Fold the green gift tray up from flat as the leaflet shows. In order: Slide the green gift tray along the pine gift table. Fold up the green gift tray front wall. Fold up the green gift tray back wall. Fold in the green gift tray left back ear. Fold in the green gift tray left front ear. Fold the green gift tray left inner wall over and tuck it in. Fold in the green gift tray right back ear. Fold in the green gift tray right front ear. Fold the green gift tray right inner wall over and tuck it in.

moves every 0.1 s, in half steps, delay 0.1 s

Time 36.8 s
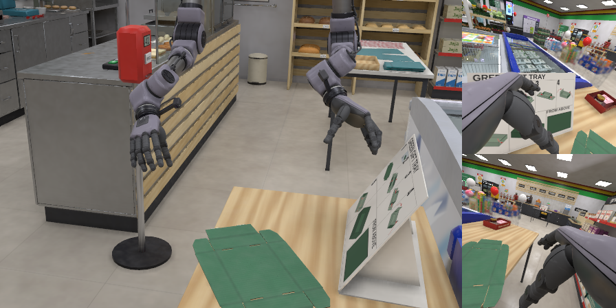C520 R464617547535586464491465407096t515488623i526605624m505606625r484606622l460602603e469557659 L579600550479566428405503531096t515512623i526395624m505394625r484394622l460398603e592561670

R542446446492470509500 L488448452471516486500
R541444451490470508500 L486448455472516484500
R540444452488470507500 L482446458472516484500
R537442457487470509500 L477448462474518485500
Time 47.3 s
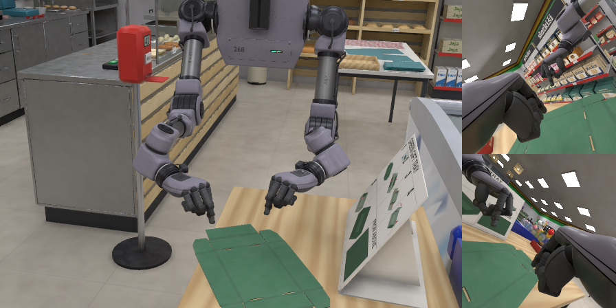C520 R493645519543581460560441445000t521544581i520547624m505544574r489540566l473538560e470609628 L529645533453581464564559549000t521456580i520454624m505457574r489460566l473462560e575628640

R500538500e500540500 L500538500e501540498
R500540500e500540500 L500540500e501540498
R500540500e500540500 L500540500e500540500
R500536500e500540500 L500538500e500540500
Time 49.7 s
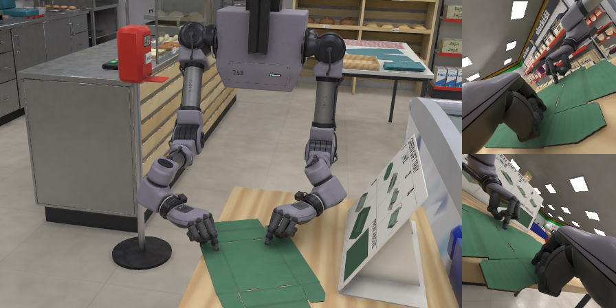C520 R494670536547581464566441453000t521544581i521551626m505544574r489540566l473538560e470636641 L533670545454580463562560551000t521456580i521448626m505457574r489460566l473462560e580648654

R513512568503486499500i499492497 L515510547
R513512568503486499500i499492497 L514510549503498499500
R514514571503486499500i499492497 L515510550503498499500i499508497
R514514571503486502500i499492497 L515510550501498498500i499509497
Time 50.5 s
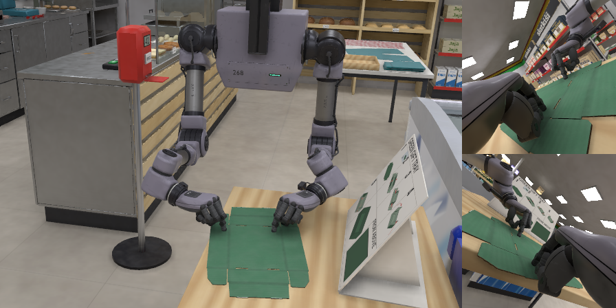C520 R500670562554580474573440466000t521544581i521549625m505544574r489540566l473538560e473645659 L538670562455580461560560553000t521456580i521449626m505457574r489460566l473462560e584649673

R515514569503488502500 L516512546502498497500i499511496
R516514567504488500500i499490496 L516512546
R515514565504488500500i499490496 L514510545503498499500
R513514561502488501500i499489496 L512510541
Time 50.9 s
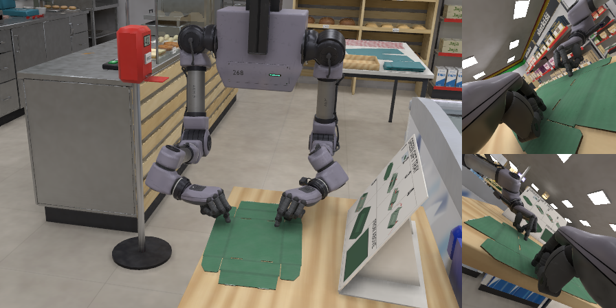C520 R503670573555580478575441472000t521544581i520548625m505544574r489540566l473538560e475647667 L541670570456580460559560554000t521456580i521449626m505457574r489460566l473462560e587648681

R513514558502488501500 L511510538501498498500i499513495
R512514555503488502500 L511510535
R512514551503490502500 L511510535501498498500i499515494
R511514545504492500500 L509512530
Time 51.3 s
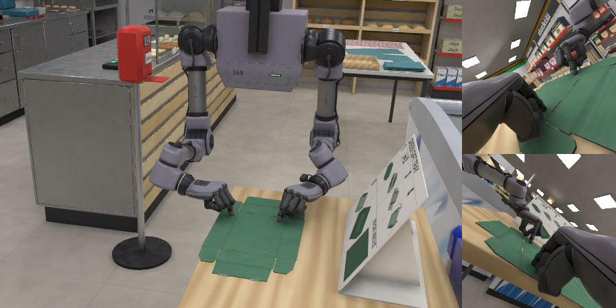C520 R505670583556581482577441478000t521544581i520548625m505544574r489540566l473538560e477648672 L543670576456580459559560555000t521456580i521451625m505457574r489460566l473462560e588646688

R509510541504492500500i499489495 L509508527i499514494
R505490529i499489495 L506488520504500498500
R502470518 L505468515
R501472506 L501470506i499510495
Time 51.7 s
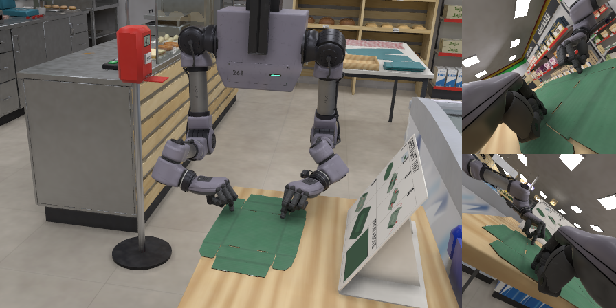C520 R506667589557581485578441479000t521544581i520539621m505544574r489540566l473538560e478648675 L544667580457581460559559556000t521457580i520459622m505457574r489460566l473462560e588646691

R499488497i500502501 Li500501500
Ri500504502 Li500498501
Ri500505502 Li500498501
Li500498501
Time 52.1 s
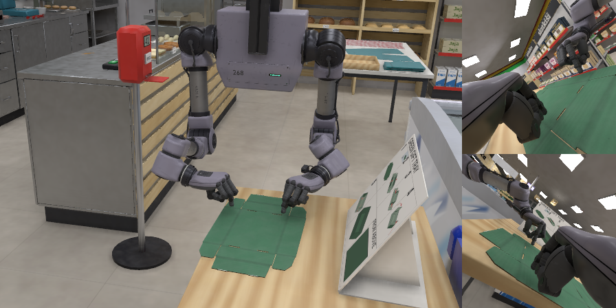C520 R506665588557581485578441479000t521544581i520542622m505544574r489540566l473538560e478648674 L544665579457581460559558556000t521456580i520456623m505457574r489460566l473462560e588645691

Ri500504502 Li500498501
Ri500502501 Li500498501 B499498503
Ri500502501 Li500498501 B496494511
B491487522
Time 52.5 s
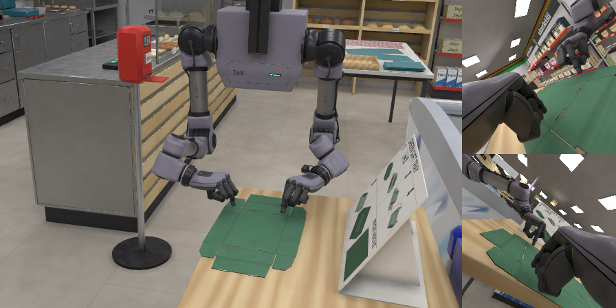C520 R507665588557581486579441481000t521544581i520546624m505544574r489540566l473538560e477648675 L545665580458581459558559556000t521456580i520454624m505457574r489460566l473462560e587645692

B486479534
B482472545
L496502502 B480467554
B477462562
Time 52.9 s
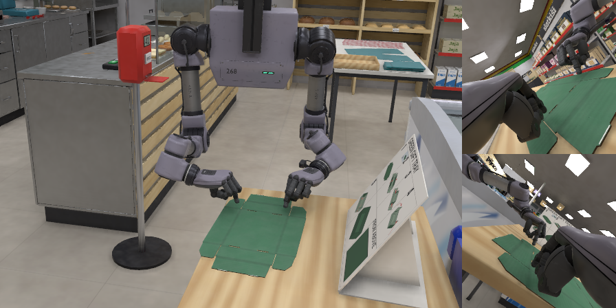C520 R510665596558581494581441491000t521544581i520547624m505544574r489540566l473538560e469648677 L548665592463581455550559564000t521456580i520453624m505457574r489460566l473462560e576645709

B475458568
B473454574
B471452578
B471452577
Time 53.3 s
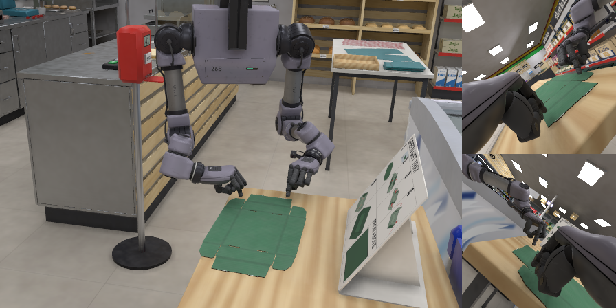C520 R512666608558581507581442508000t521544581i520547624m505544574r489540566l473538560e455648679 L550665613474581448535559573000t521456580i520453624m505457574r489460566l473462560e553645733

B472452578
B473453575
B474457569
B476461564
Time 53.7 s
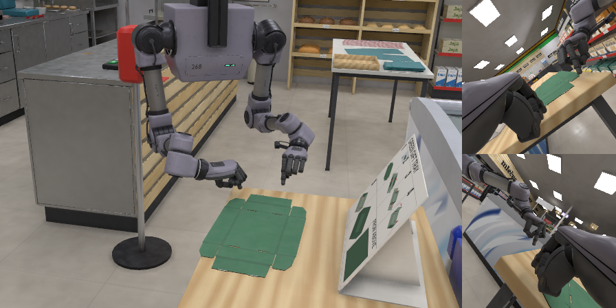C520 R511665621555581519577442526000t521544581i520547624m505544574r489540566l473538560e441648677 L548665634486581443518559579000t521456580i520453624m505457574r489460566l473462560e523645751

B479465558
B482471547
B486478537
B490485526
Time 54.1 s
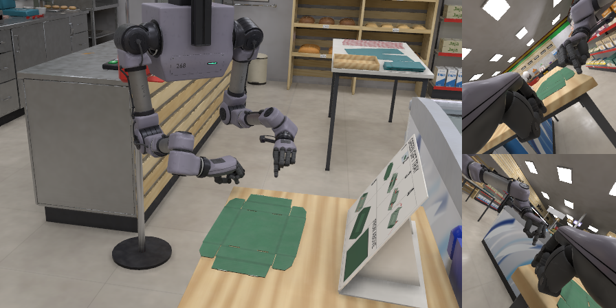C520 R509665629552581527572441538000t521544581i520547624m505544574r489540566l473538560e431648674 L543665648495581442506559581000t521456580i520453624m505457574r489460566l473462560e502645760

B494491515
hold
hold
hold
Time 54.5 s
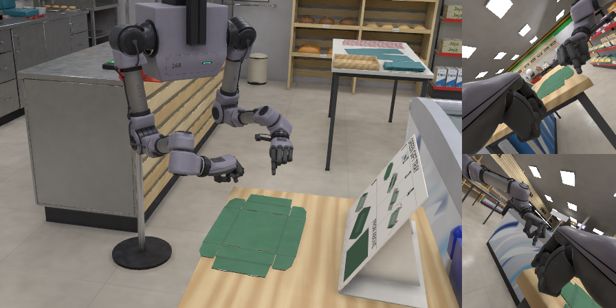C520 R509665631551581529571441539000t521544581i520547624m505544574r489540566l473538560e430648673 L543665650497581442504559581000t521456580i520453624m505457574r489460566l473462560e498645761

hold
hold
R507500457500512500500 L501500458500510500500
R517500411500522500500 L505500415500522500500
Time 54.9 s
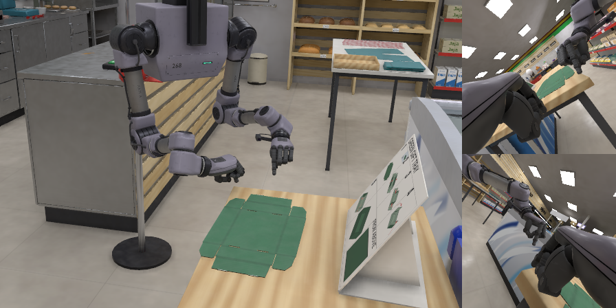C520 R510666628552581527572441537000t521544581i520547624m505544574r489540566l473538560e429648671 L543666648495581442506558581000t521456580i520454624m505457574r489460566l473462560e499647757

R522496388498526499500 L507496393500526500500
R521496394498526499500 L507498397500524500500
R517502407500526500500 L505502408500524500500
R518502402500526500500 L506502406500526500500
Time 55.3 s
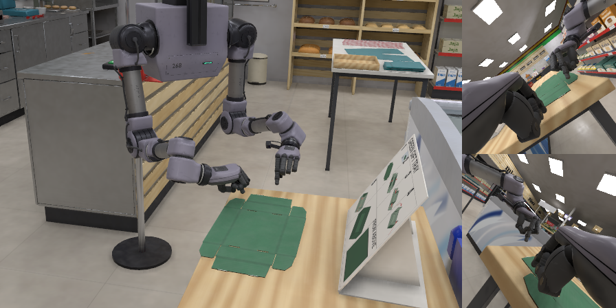C520 R515666605556581517578441522000t521544581i520547624m505544574r489540566l473538560e429646657 L544666625484581444522559578000t521456580i520453624m505457574r489460566l473462560e509649733

R521498397498526499500 L507498400500524500500
R521498394497528501500 L507498397500524500500
R520500399497528501500 L505502403500524500500
R519502400500528500500 L505506408500524500500
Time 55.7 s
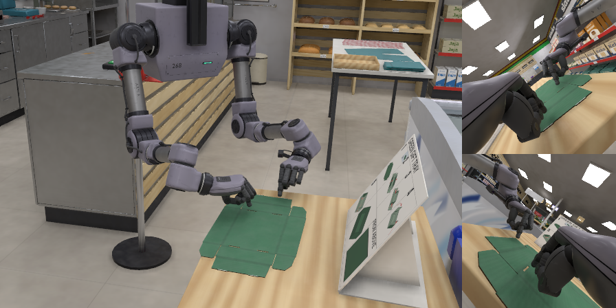C520 R519665582558581506581441507000t521544581i520547624m505544574r489540566l473538560e433641645 L545666604473581448536559573000t521456580i520453624m505457574r489460566l473462560e521643710

R521502397500526500500 L505512422498520499500
R521502397497526501500 L504518443498514499500
R520502403497526501500 L503524473
R518506409500526500500 L500524496
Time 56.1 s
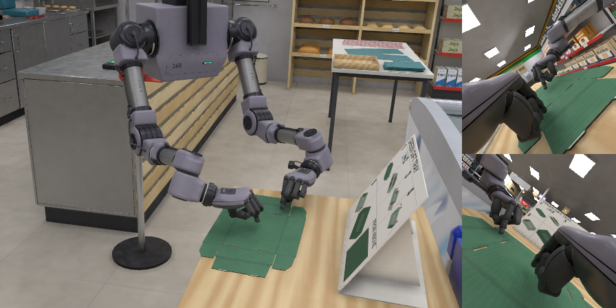C520 R524666559559581495580441492000t521544581i520547624m505544574r489540566l473538560e439633632 L545669591468581450544559568000t521456580i520453624m505457574r489460566l473462560e529635696

R517512423500522500500
R512520441497516501500
R505524470497510501500 L498512503
R500524493 L500512504
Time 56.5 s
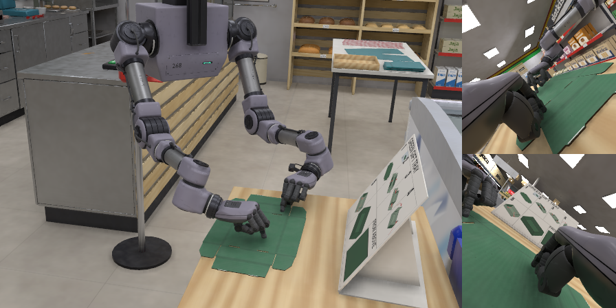C520 R527669546558581488579441482000t521544581i520547624m505544574r489540566l473538560e444624623 L546670591468580450544560567000t521456580i520453625m505457574r489460566l473462560e529635696

R498516511499500502500 L503510509503498499500
R494514520501498503500 L509510515
R495514530502496501500i500499500 L515510521501496498500
R498512537502494501500 L520510525501494498500i500503499
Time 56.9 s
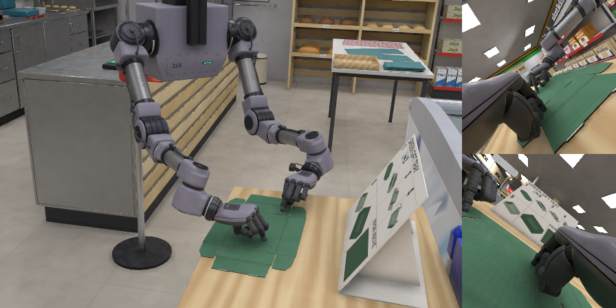C520 R526670548558581488579441483000t521544581i521550625m505544574r489540566l473538560e443626625 L547670592469581450543559568000t521456580i521450625m505457574r489460566l473462560e530636698

R497512541502494501500 L519510526502494501500i500504499
R495512542502494501500i500496499 L520508527502494501500i500506498
R494512546502494501500 L521510530501494498500
R494512551502494501500i500495498 L521510530501494498500i499507498
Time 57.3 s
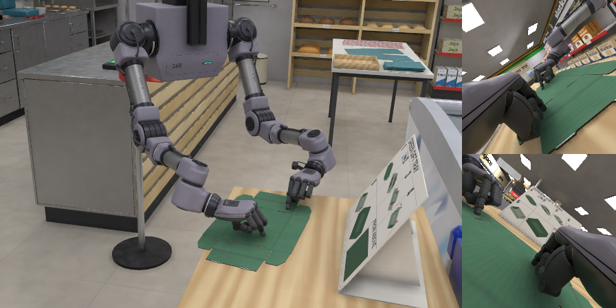C520 R525670555558581490579441486000t521544581i521551626m505544574r489540566l473538560e440631631 L552670597471580448540559570000t521456580i521449626m505457574r489460566l473462560e531638702

R492512552502492501500 L521508530502494501500i499508497
R494512553502492501500 L523510531503492499500
R494512553502492501500i500496499 L521510530501492498500
R493512555502492501500i500495499 L521510530501492498500i499508497
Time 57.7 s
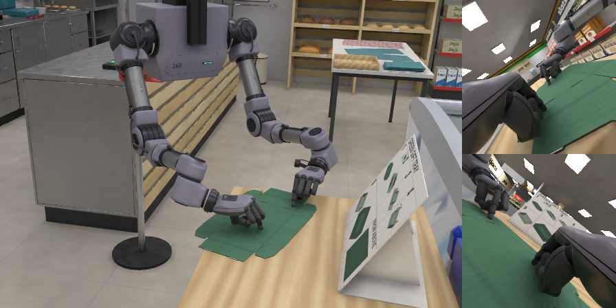C520 R524670564559581492580441490000t521544581i521551626m505544574r489540566l473538560e438637638 L556670601473580447536559572000t521456580i521450626m505457574r489460566l473462560e532640708

R493512555502492501500 L521510530503492499500
R493512555502492501500i499491497 L519510529502494501500i499509496
R492512557502490501500i499492497 L518510528500494500500i499510496
R492512557502492501500i499492497 L517510530501492498500
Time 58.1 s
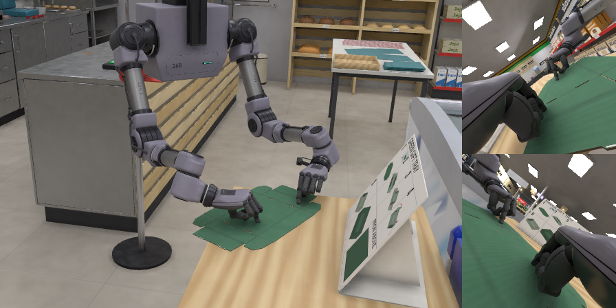C520 R523670574559580495580441494000t521544581i521548625m505544574r489540566l473538560e435641645 L560670606475580445533560573000t521456580i521450625m505457574r489460566l473462560e534642713

R493512555502492501500i499492497 L513510528503492499500i499508497
R492514552502492501500 L513510528503494499500i499510496
R492514552502492501500 L513510525501494498500i499511496
R494514551502492504500 L511510524503494499500i499512495
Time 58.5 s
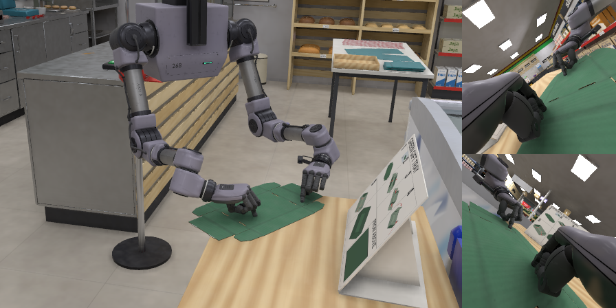C520 R522670583560580497580440498000t521544581i520547624m505544574r489540566l473538560e434643652 L563670609478580444530560575000t521456580i521451625m505457574r489460566l473462560e534643718

R495514549502494504500 L509510523503494499500
R495514544502494501500 L508510522501494498500i499509496
R493514541502494501500 L508512522
R493510536 L506508520503496499500
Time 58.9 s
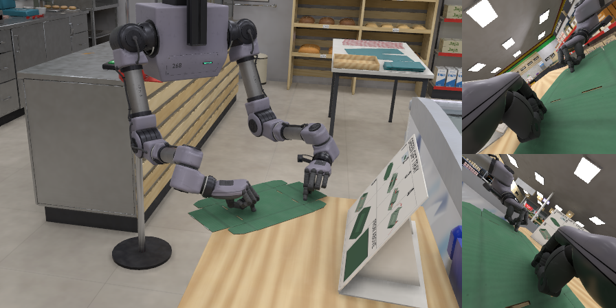C520 R521670590559580500580441501000t521544581i520547625m505544574r489540566l473538560e433645657 L565670612480580444527560576000t521456580i520454624m505457574r489460566l473462560e534644721

R495490526 L504488517
R497470515 L500468512i499507497
R500472504 L499470502
R501484498500498500500i500501500 Li500499500
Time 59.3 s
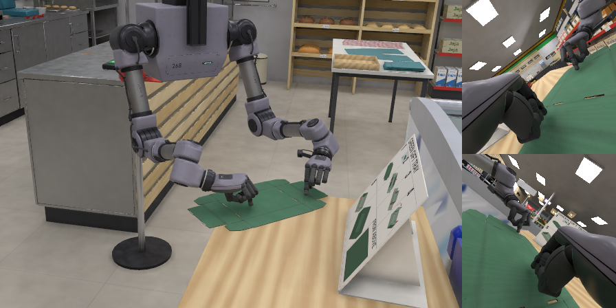C520 R521666593559581501581441501000t521543581i520543623m505544574r489540566l473538560e434646660 L566665614481581445526558577000t521457581i520458622m505457574r489460566l473462560e534644722

Ri500502501 Li500498501
Li500498501
hold
Ri500502501 L500500500i500498501
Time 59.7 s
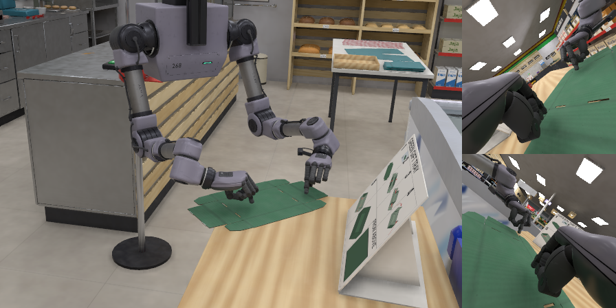C520 R521665594559581501581441502000t521544581i520545624m505544574r489540566l473538560e434645660 L565665614481581445526559577000t521456580i520455624m505457574r489460566l473462560e534644722

Rt502502501i500505502m500500501 Li500498501
Rt513514506i503532506m500499515r500499506l500499501 Li500498501
Rt526528508i506564497m500529545r500507531l500499514
Rt530539502i509584474m500582543r497547552l496523540
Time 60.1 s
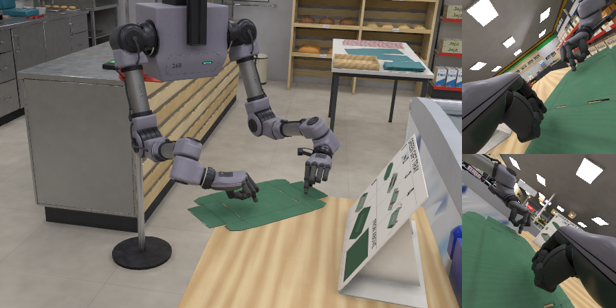C520 R521665593559581501581441502000t536557588i523579629m505546598r489539579l473536564e434645660 L565665614481581444526559577000t521456580i520453624m505457574r489460566l473462560e534644722

Rt522541491i507564468m500600511r492598526l487567535
Rt508532485i504533475m500572484r492588500l483581507
Rt498519488m500528483r495548482l488557484
Rt496507496i500499500
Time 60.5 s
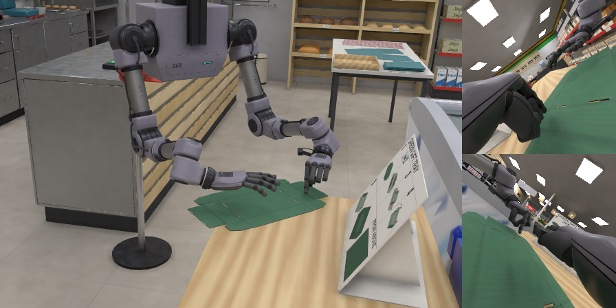C520 R521665593559581501581441502029t558601576i530642598m505647609r481636605l457616592e434645659 L565665614481581444526559577000t521456580i520453624m505457574r489460566l473462560e534644722

Rt499501500i498483512m500491505r500499501l499504496
Rt504497502i496459514m500468513r502481510l502492506
Rt507495503i495451505m500449507r504458510l506472512
Rt507494503i497462495m500453496r505450499l509457506
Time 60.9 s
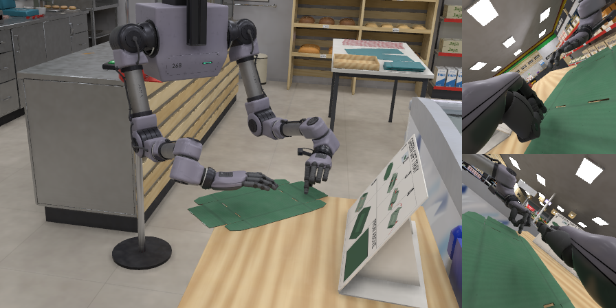C520 R521665593559581501581441502000t560600577i526600613m505613620r483615615l459608596e434645659 L565665614481581444526559577000t521456580i520453624m505457574r489460566l473462560e534644722

Rm500473493r503464491l508463496
Ri499493496l504479493
Ri500497498m500496498
Rl501497498
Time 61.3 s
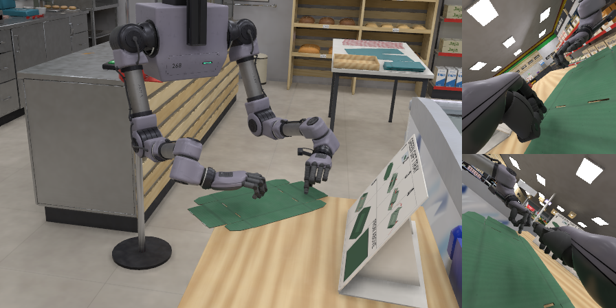C520 R521665593559581501581441502000t565596579i524581605m505585613r486579606l467570592e434645660 L565665614481581444526559577000t521456580i520453624m505457574r489460566l473462560e534644722

R501502487501506503500i499490495m500488493r501490495l502491495 L486500515500506500500
R504504467499514509500i499487493m500485492r501486493l502489493 L458502539498516499500
R507506457500518512500i499488492m500486492r501487492l502490493 L439506558498524496500
R506506454499520513500i499489491m500488490r501489491l502492492 L433506564498526496500
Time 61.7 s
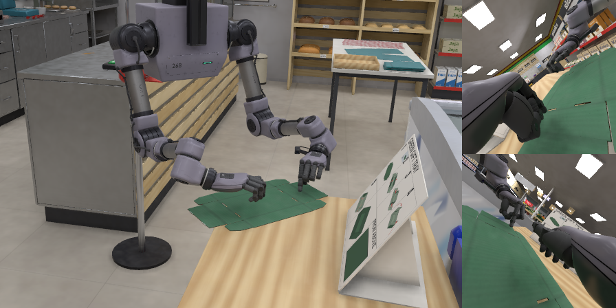C520 R521666587554584497584446495000t565596579i523568598m505570604r487565598l469558585e436644658 L557665621477581446535559573000t521456580i520453624m505457574r489460566l473462560e531646728

R505504451500522514500i500498498m500498498r500498498l500498498 L433504564498526499500
R508504448500522514500t498501500i500498498m500498498r500498498l500499498 L431504563498528499500
R508506451500522514500t497502500i500498498m500497497r500498498l500499498 L431504563498528499500
R508506451500522514500t495502500m500497497l500498498 L430506564498528499500
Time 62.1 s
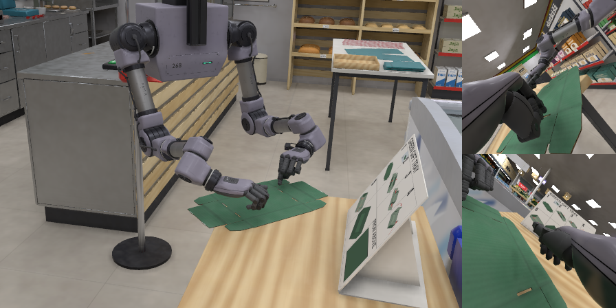C520 R522668576544589490587455481000t563596579i523563593m505564598r487560594l470555580e442642654 L542666635469581450549559564000t521456580i520453624m505457574r489460566l473462560e526648739

R507504452500522514500t495502500i500497497m500497497r500497497l500498498 L447504549498520499500
R507504452500522514500i500498497m500497497r500498497 L476502523500510500500
R508504451502522516500t505498501i500499499m500499499l500499499 L495500504
R508504451503522514500
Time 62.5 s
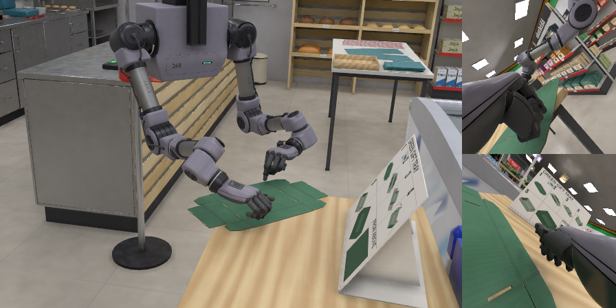C520 R523669565532593485587465466000t560598580i523560590m505561595r488557590l470553578e449638650 L535667641465581452555559559000t521456580i520453624m505457574r489460566l473462560e524648743

R507504464502516511500t504498500
R504502483501508506500
hold
hold
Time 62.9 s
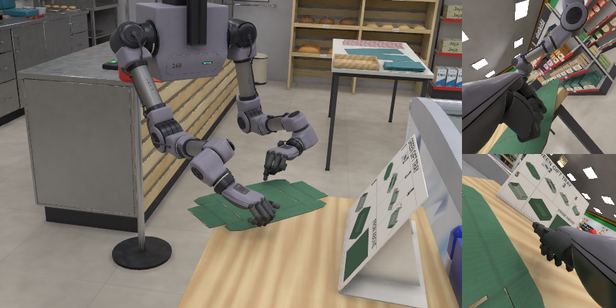C520 R524669560527595484586469459000t564596580i523560590m505561595r488557590l470553578e452635647 L535667641465581453555559559000t521456580i520453624m505457574r489460566l473462560e524648743

Rt508495498
Rt507496494
Rt512493494
Rt519487495
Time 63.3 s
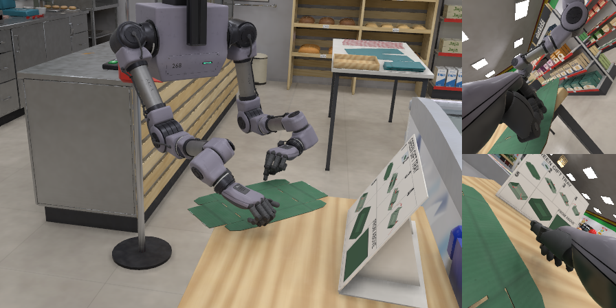C520 R524669561527595484586469459000t572591575i523560590m505561595r488557590l470553578e452635647 L535667641465581453555559559000t521456580i520453624m505457574r489460566l473462560e524648743

Rt522483496
Rt520481496
Rt516482495
Rt514481494
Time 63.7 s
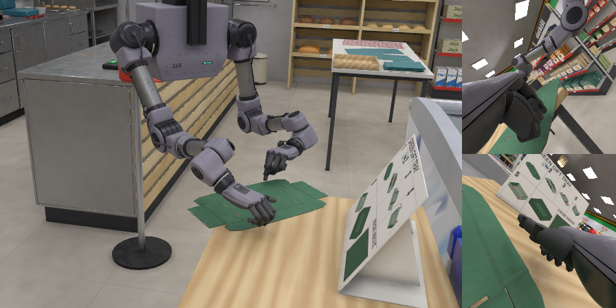C520 R524670561527595484586469459000t598570570i523560590m505561595r488557590l470553578e452635647 L535667641465581453555559559000t521456580i520453624m505457574r489460566l473462560e524648743

Rt513480493
Rt512479492
Rt510478491
Rt508478491
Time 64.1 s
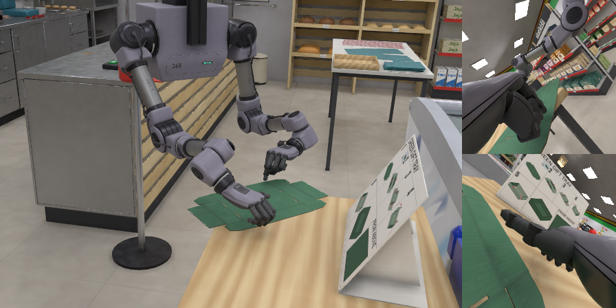C520 R524670561527595484586469459002t614544560i523560590m505561595r488557590l470553578e452635647 L535667641465581453555559559000t521456580i520453624m505457574r489460566l473462560e524648743

R498504499t505483493
R498518499501502503500 L498508499
R496532500501502506500 L498518499
R495534504501500506500 L498522499
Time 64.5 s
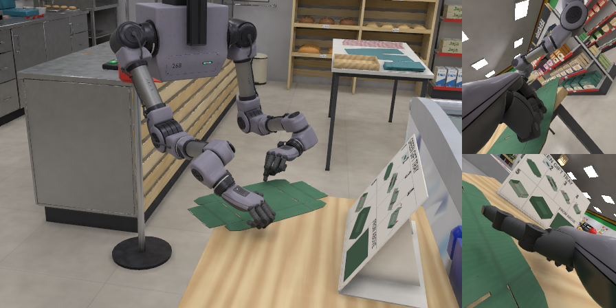C520 R524673560525596484586471459018t619527553i523560590m505561595r488557590l470553578e452635647 L535669641465581453555559559000t521456580i520453624m505457574r489460566l473462560e523648743

R493528507 L498518499
R496518507 L500512500
R498506503
hold
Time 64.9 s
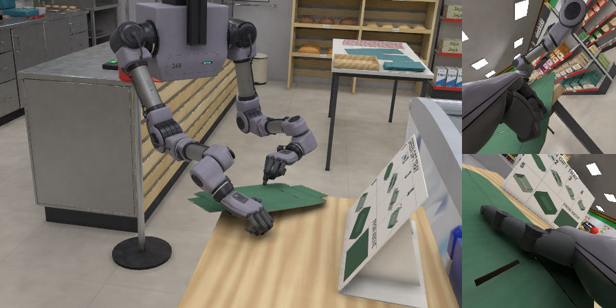C520 R523677561524596484587472459019t619527553i523560590m505562595r488557590l470553578e452636648 L535671641465581452555559559000t521456580i520453624m505457574r489460566l473462560e523648743

hold
R491502513 Li500499500
R485502524
R482502529 Li500498501
